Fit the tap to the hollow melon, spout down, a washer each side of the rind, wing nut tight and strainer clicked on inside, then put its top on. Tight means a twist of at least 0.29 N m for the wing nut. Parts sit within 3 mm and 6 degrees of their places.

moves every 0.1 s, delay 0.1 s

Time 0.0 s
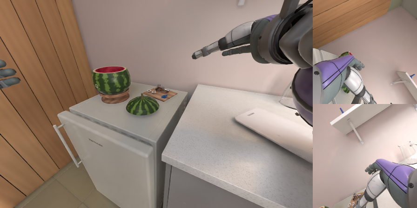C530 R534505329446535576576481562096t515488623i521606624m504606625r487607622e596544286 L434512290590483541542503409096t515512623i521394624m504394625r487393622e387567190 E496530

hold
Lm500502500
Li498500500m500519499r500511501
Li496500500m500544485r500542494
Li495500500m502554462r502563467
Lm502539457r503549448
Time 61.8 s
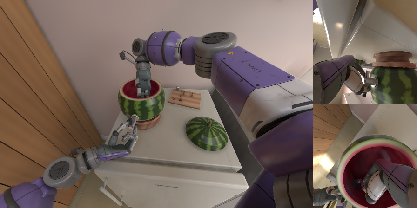C541 R482577342500538407504593538000t521544580i518548625m506544574r490540566e538525329 L476587317544459580429430504010t515472625i515437626m506456574r490459566e405580213 E467541

L501497501496501500500t500496499i501507498
L501496502493501500500t501491497i502513496m500500497r500500497
L500495503492500500500t501487496i502516495
L500497502493500500500t501486496m500500497r500500497
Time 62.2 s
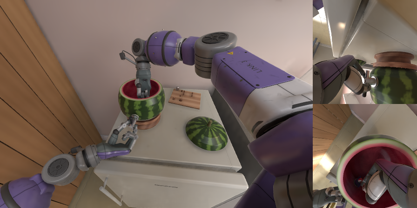C541 R482577342500538407504593538000t521544580i518548625m506544574r490540566e538525329 L477586318545465582429430509008t515471624i516439625m507456573r490459564e403577215 E467541

Lm500500497r500500497
L500499500m500500497
Lm500500497r500500497
hold
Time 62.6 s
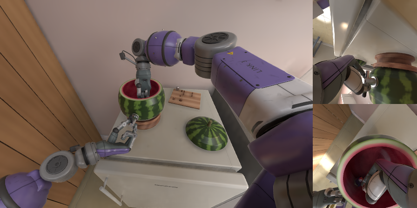C541 R482577342500538407504593538000t521544580i518548625m506544574r490540566e538525329 L477585318545469584429431512008t515471624i515439625m507456568r490459560e400572218 E467541

Lm500500497r500499497
hold
R498501500499502498500 Lm500500497r500499498
R494503501498505494500
R491506501497508490500 Lm500499497r500499499
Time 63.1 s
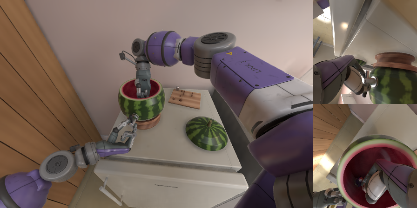C541 R482577342499537407506593537000t521544580i518548625m506544574r490540566e537526329 L477585318545468584429431512008t515471624i515439625m507456565r490458557e400572218 E467541

R489507501497510488500
R491506498497509490500
R495504494498505495500 L500500500
R496507493
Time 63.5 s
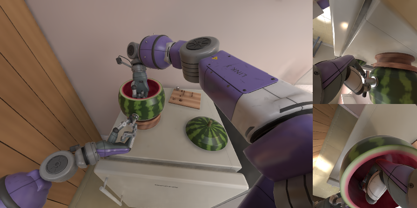C541 R478580341492533406524592531000t521544580i518548625m506544574r490540566e529528327 L477585318545468584429431512009t515471624i515439625m507455562r490457556e400572217 E467541

R492513495500500499500
R493519497 L500500500499499498500
R500521498e498507500 L500500500497499496500
R510519498 L501499499496499494500
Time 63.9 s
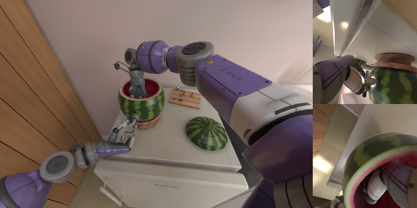C541 R476585340493533406525592531000t521544580i518548625m506544574r490540566e527531327 L477585318544469584427433513009t515471624i515439625m507455562r490457556e401572217 E467541

R517513497 L501499499495498493500
R520505495 L501500500494498492500
R521496495 L500500500494498492500
R519489495i499501500 L501500500494498491500
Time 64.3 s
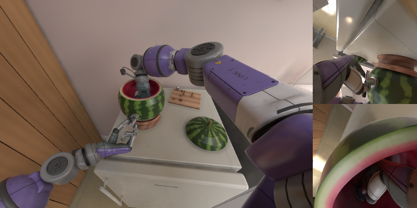C541 R483589338493533406525592531000t521544580i518547624m506543574r490540566e536531329 L477585318538471588419443516009t516471624i515439625m507455562r490457556e401574216 E467541

R514483497 L501499500495498492500
R506479499 L501499500495498492500
R499478501i499502501 L500499500494498492500
R490482503i499503501 L500499500494498491500
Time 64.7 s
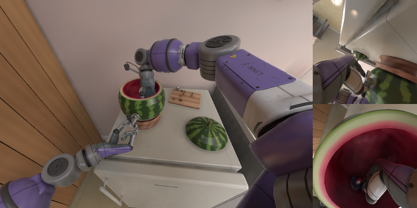C541 R486582338492534406525592531000t521544580i517548625m506544574r490540566e541526329 L477585318532474591413454518009t516470624i515439625m507455562r490457556e402577215 E467541

R484488504i500501500 L500499500494498491500
R479494504 L501499499494498492500
R478501503i500498500 L501499499494498492500
R480510503i501493498 L501500500494499492500
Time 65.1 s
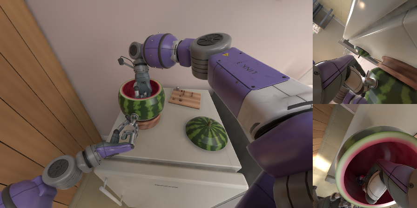C541 R479579339493533406525592531000t521544580i517550625m506544574r490540566e532527328 L477584318526478594407467518008t515470624i515438625m507455562r490457556e403578214 E467541

R486518502i501495498 L500500500494499491500
R494521501i500499500e489509498 L500500500494498492500
R502523499i500501500 L501500499494498492500
R510519498 L501499499495498492500
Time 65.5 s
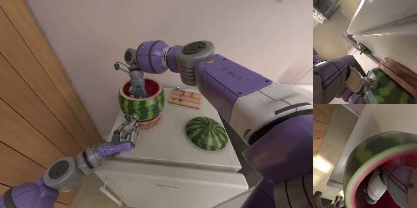C541 R476587340493533406525592531000t521544580i518544623m506544574r490540566e527531327 L477585318522483596404480518008t515470624i515438625m507455562r490457556e405580213 E467541

R517515496 L501500499494499491500
R520505496i499505502 L501499500494499492500
R521496495i499506502 L501499500495499493500
R519489495 L501499500497498495500
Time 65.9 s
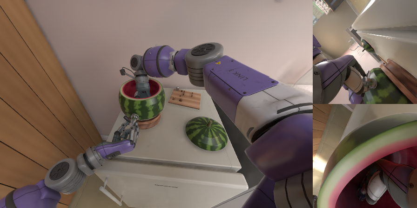C541 R483590338493533406525592531000t521544580i518546624m506543574r490540566e536531329 L477585318518488598402493518009t516470624i515438625m507455562r490457556e406582212 E467541

R515482497i499504501 L500500500498499497500
R507479499i499503501 L500500500499499498500
R499478501i499503501
R490482502
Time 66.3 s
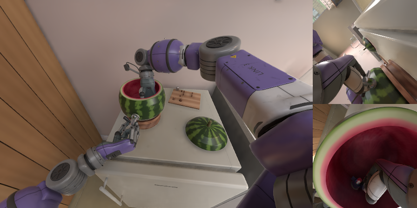C541 R486582337493534406525592531000t521544580i517551626m506544574r490540566e542527329 L477585318517490598401497517009t516470624i515439625m507455562r490457556e407583212 E467541

R483486504i500499500e481494498
R479494504e474498498
R478502504
R480510503
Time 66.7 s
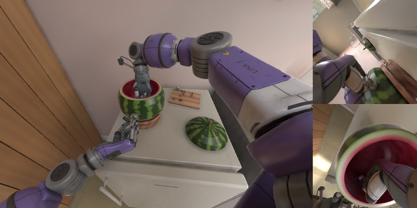C541 R480578339493533406525592531000t521544580i517551626m506544574r490540566e535526328 L477584318516489598401497516008t516470624i515439625m507455562r490457556e407583212 E467541

R485518502i500498499
R493522501i500499499
R502524499i499501501
R510520498i499504502
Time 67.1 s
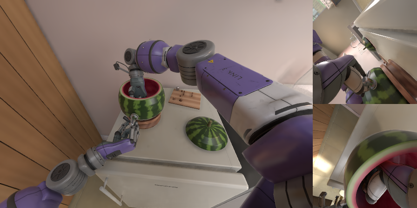C541 R476587339493533406525592531000t521544580i518544623m506544574r490540566e527531327 L477585318516489598401497516008t516470624i515439625m507455562r490457556e407583212 E467541

R517514497
R520505496i499503501
R521496496
R516492497i499501500
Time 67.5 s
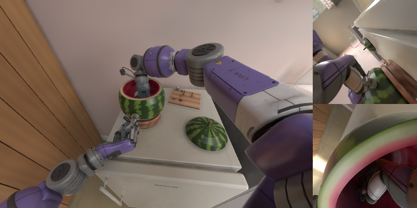C541 R483589338493533406525592531000t521544580i517547624m506544574r490540566e536531329 L477585318517490598401497517009t516470624i515439625m507455562r490457556e407583212 E467541

R509494499i499501501e509493501
Ri499502501e501495500
Ri500501500
Lt498487496
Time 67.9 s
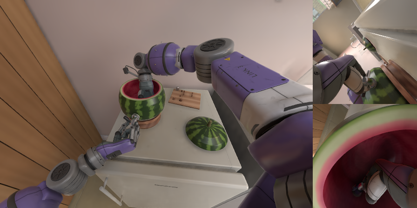C541 R485588337493533406525592531000t521544580i517549625m506544574r490540566e539529329 L477585318517489598401497517009t517470624i515438625m507455562r490457556e407583212 E467541

Ri500499500
Ri499503501
R503496498i499502501
R509488495i499500500
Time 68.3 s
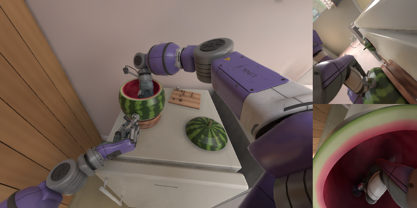C541 R485588337493533406525592531000t521544580i517550625m506544574r490540566e539529329 L477585318517490598401497517009t516470624i515438625m507455562r490457556e407583212 E467541

R509481496i500498499
R502479499i500496499
R491482502i500496499
R483487504
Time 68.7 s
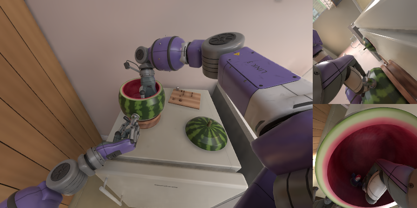C541 R486580337493534406525592531000t521544580i517549625m506544574r490540566e542525329 L477585318517490598401497516008t516470624i515439625m507455562r490457556e407583212 E467541

R479494505
R478502505
R481510504
R486517503
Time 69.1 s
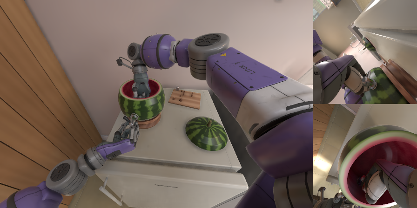C541 R478580339493533406525592531000t521544580i518546624m506544574r490540566e531527328 L477585318516489598401497516008t515470624i515438625m507455562r490457556e407583212 E467541

R493520502
R501523499i500501500
R511521498
R518515497i499505502e519500503
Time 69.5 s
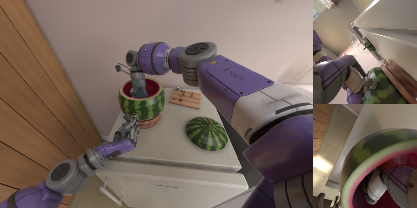C541 R478588339493533406525592531000t521543580i518543623m506544574r490540566e530532328 L477585318517490598401497516008t515470624i515438625m507455562r490457556e407583212 E467541

R522506497i499506502
R522497496
R519489494i499504501
R514482493i499504501
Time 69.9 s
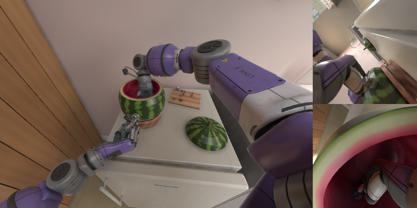C541 R486588337492533406525592531000t521544580i518546624m506544574r490540566e540529329 L477585318517490598401497517008t515470624i515438625m507455562r490457556e407583212 E467541

R506479495i499504501
R498479499i499505501
R490482502
R483486504i499505501
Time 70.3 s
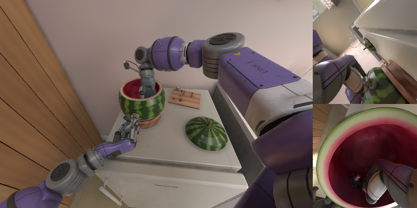C541 R486580336493534406525592531000t521544580i517548625m506544574r490540566e542525329 L477585318517490598401497516008t515470624i515439625m507455562r490457556e407583212 E467541

R480494505
R479503505 Lt501487496
R483508504
R489510502
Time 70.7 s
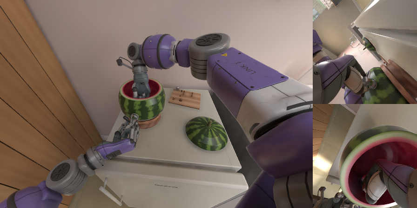C541 R479579338493533406525592531000t521544580i517548625m506544574r490540566e534526328 L477585318516490598401497516009t516471624i515439625m507455562r490457556e407583212 E467541

R494509501
hold
hold
hold
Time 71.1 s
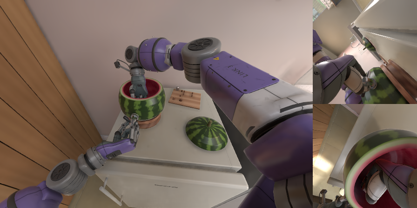C541 R477582338493533406525592531000t521544580i517546624m506544574r490540566e530529328 L477585318516490598401497516009t516471624i515439625m507455562r490457556e407583212 E467541

R500501500
R498502500
R497502500i498507502
R497503501i498507502
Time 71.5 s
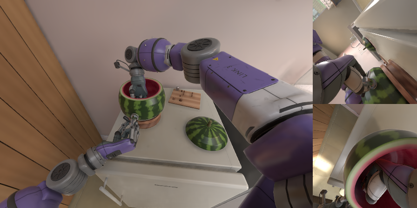C541 R476582338493533406525592531000t521544580i517547624m506544574r490540566e529529328 L477585318517490598401497516009t516471624i515439625m507455562r490457556e407583212 E467541

R498504501i498507502
R498505500
R499505500i499504501
R500506500
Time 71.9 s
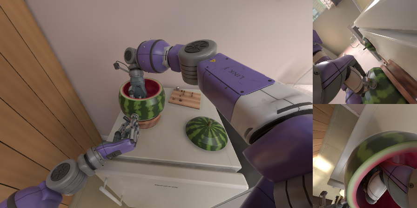C541 R475584339493533406525592531000t521544580i517550625m506544574r490540566e528530327 L477585318517490598401497516009t516471624i515439625m507455562r490457556e407583212 E467541

R500506499i499503501
R500506499i499503501
R501506499
R502506499i499504501
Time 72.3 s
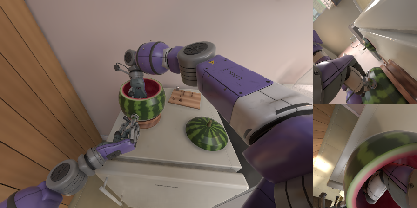C541 R475586339493533406525592531000t521544580i517548625m506544574r490540566e528531327 L477585318517490598401497516009t516470624i515439625m507455562r490457556e407583212 E467541

R502505500e502498499
R503505500
R503504500
R504505499
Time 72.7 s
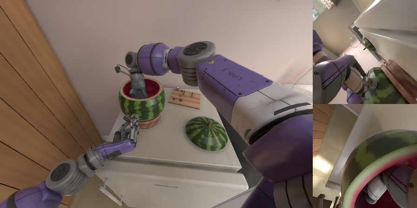C541 R476588339493533406525592531000t521544580i517546624m506544574r490540566e528531328 L477585318517490598401497516008t516470624i515439625m507455562r490457556e407583212 E467541

R503504499
R504504499 Lt498487496
R504504499
Ri498507502
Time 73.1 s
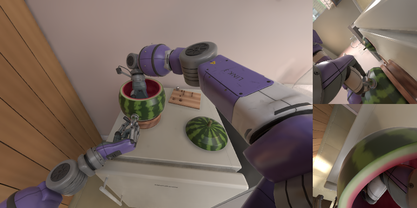C541 R477589338493533406525592531000t521544580i518545624m506544574r490540566e529531328 L477585318517490598401497517008t516470624i515439625m507455562r490457556e407583212 E467541

R502502500
Ri498508502
Ri498509503
hold
R501499503
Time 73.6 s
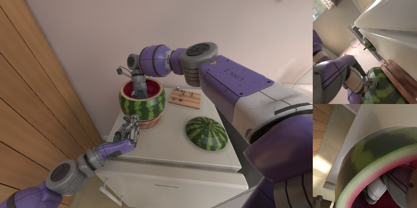C541 R477589338493533406525592531000t521544580i517546624m506544574r490540566e530531328 L477585318517490598401497517008t516470624i515439625m507455562r490457556e407583212 E467541

R500498505i498510503
R500498507
R500499506500500501500
R507503502i500496499
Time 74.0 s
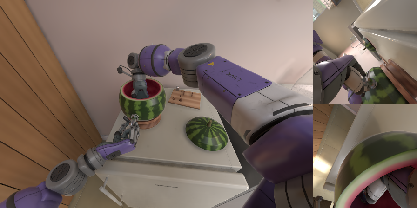C541 R477589340493533406525592531000t521544580i516555627m506544574r490540566e528532328 L477585318517490598401497516008t516470624i515439625m507455562r490457556e407583211 E467541

R515507499i501493498
R521503496
R520496493i501497499
R517488490
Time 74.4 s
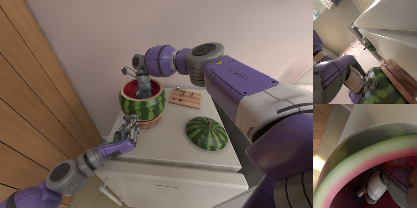C541 R485590339492534406524592531000t521544580i517549625m506543574r490540566e537531329 L477585318517490598401497517008t516470624i515439625m507455562r490457556e407583212 E467541

R510482489
R502480493
R497484498e499489499
R496490500
